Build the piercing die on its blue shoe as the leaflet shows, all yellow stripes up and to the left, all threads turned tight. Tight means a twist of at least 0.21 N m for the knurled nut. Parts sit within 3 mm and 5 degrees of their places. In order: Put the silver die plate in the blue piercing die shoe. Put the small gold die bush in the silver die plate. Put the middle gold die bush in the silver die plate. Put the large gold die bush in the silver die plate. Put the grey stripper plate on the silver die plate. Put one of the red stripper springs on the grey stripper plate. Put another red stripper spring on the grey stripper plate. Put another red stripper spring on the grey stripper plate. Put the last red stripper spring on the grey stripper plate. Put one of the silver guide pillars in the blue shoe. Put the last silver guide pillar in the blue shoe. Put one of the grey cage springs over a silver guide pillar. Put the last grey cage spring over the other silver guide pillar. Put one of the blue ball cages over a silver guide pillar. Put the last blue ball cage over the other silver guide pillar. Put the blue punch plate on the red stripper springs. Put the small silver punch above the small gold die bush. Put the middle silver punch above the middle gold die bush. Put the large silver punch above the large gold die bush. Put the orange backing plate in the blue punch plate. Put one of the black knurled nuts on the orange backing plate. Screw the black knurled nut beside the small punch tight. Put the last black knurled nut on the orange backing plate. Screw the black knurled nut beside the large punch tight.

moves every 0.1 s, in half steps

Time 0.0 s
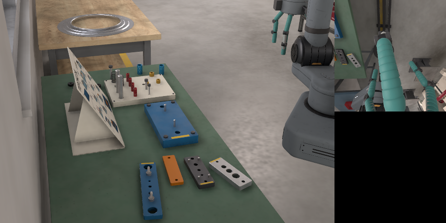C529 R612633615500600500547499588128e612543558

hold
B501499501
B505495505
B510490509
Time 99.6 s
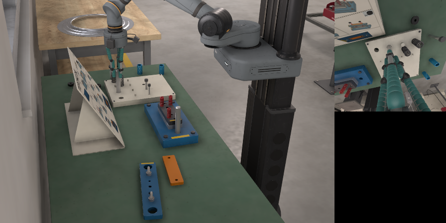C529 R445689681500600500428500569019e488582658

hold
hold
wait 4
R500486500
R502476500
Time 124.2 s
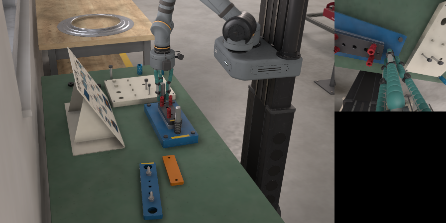C529 R495698642500600500403500524025e514568634

hold
hold
hold
R500502500500500500510
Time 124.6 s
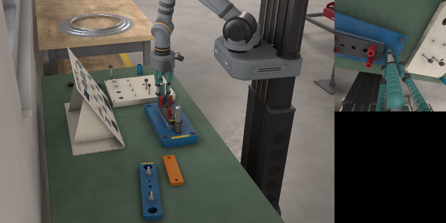C529 R495698642500600500403500524025e513569634

R500500500500500500509
R500500500
hold
R500498500
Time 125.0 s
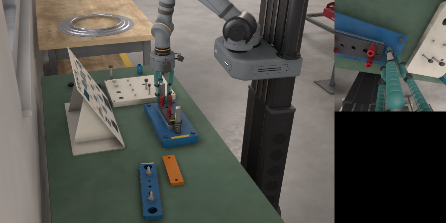C529 R495699642500600500403500524034e513569634

R500482500
R500462500
R500432500
R500410502
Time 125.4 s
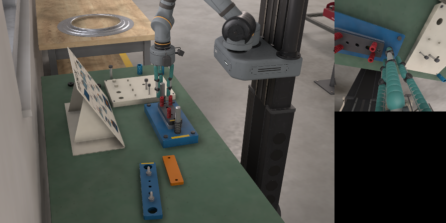C529 R495693642500600500403500524034e518563632

R500410504
R499426514
R497454546500504498500
R497478580498510498503
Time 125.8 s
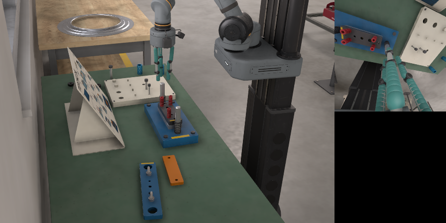C529 R495674646499600500403499525034e527553631

R497498602498512498500
R496510610500514500500e482520565
R496516610500514500500
R499514608502516500500
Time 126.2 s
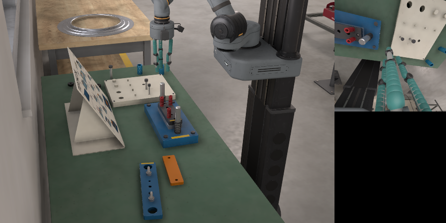C529 R495675669500600499406500535037e523556645

R497514610502516500500
R496514610502516500500
R496514610502518500500
R496514610502518500500
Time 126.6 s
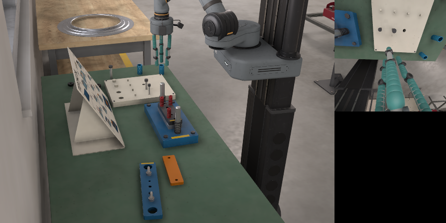C529 R494678693500600499411501546037e518561662

R497514610502516500500
R496514610502516502500
R496516610502516502500
R497516608502516500500
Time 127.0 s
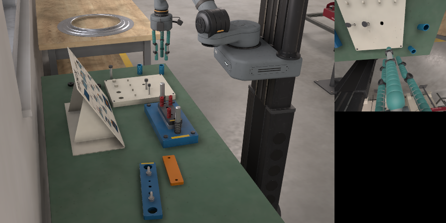C529 R494681717500600499418501557037e515568680

R497516608502516500500
R497522606502516502500
R498540594502514502500e493558570
R499556576502510502500
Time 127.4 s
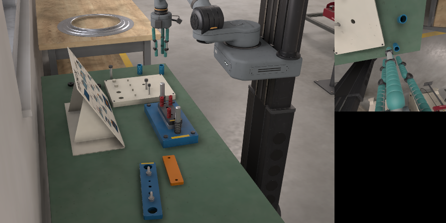C529 R493687740501600499425501566037e512579697

R499554544502508502500
R499542518
R498524502
hold
